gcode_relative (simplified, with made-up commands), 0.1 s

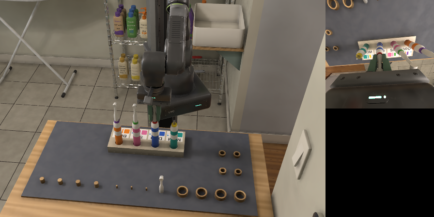R 384 -216 183, 0 0 -100, -43 -90 0, 14. Base. Camera 1273 -495 1026, -72 25 -65, 33 94 0

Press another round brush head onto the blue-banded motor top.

G91 G1 X0.0 Y0.0 Z0.0 A0.0 B0.0 C0.0 S0.0
